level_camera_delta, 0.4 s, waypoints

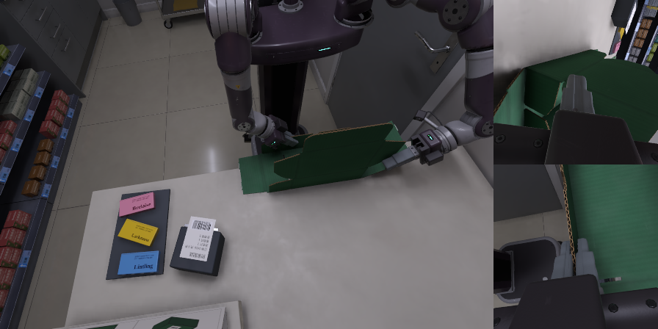R 98 694 483, 70 71 9, 13 -1 -99, 7. L 350 626 340, -85 48 -22, -48 -88 -6, 0. Base. Camera 1605, -8 87 50, 100 9 0

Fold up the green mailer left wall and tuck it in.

R500502500501500500493 L501500487500500500501 B500500500
